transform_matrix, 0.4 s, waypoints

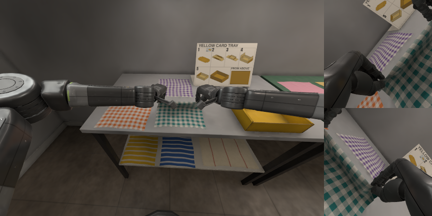R 636 -167 917, 41 0 -91, 86 35 38, 0, tips 17 42 124, 23 52 126, 8 50 126, -13 47 121, -28 49 109. L 635 34 917, 42 0 -91, -86 34 -39, 0, tips 15 -38 125, 21 -50 125, 3 -47 125, -13 -47 122, -27 -49 109. Base. Head 3 32. Camera 166 4 1273, 75 4 -66, 5 -100 -1
right matrix: -0.318 0.855 0.409 0.636 0.937 0.348 0.000 -0.167 -0.143 0.384 -0.912 0.917; gripper: 0.000; thumb: 0.017 0.042 0.124; index: 0.023 0.052 0.126; middle: 0.008 0.050 0.126; ring: -0.013 0.047 0.121; little: -0.028 0.049 0.109
left matrix: -0.309 -0.855 0.416 0.635 -0.940 0.342 0.004 0.034 -0.146 -0.390 -0.909 0.917; gripper: 0.000; thumb: 0.015 -0.038 0.125; index: 0.021 -0.050 0.125; middle: 0.003 -0.047 0.125; ring: -0.013 -0.047 0.122; little: -0.027 -0.049 0.109
base: 0.000 0.000 0.000
head: 0.053 0.559

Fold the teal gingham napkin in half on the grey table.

right matrix: -0.290 0.786 0.547 0.607 0.939 0.345 0.002 -0.168 -0.187 0.514 -0.837 0.894; thumb: 0.020 0.079 0.103; index: 0.018 0.028 0.114; middle: 0.005 0.038 0.119
left matrix: -0.286 -0.788 0.545 0.605 -0.940 0.342 0.002 0.035 -0.188 -0.512 -0.838 0.894; thumb: 0.017 -0.060 0.117; index: 0.020 -0.039 0.121; middle: 0.004 -0.042 0.122
